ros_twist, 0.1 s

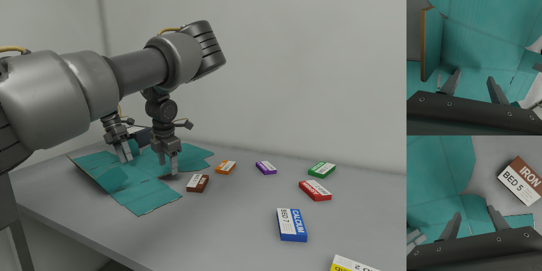R 611 -138 48, 20 10 -98, -40 -90 -17, 61. L 648 75 30, -8 -39 -92, -37 -84 39, 60. Base. Camera -77 -608 403, 86 42 -29, 43 -90 -4

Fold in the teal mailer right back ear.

right_twist: {linear: {x: 0.050, y: 0.121, z: 0.063}, angular: {x: -0.05, y: 0.02, z: 0.01}}
right_gripper: {position: 0.060}
left_twist: {linear: {x: 0.000, y: 0.000, z: 0.000}, angular: {x: 0.00, y: 0.00, z: 0.00}}
left_gripper: {position: 0.060}
cmd_vel: {linear: {x: 0.000, y: 0.000}, angular: {z: 0.00}}
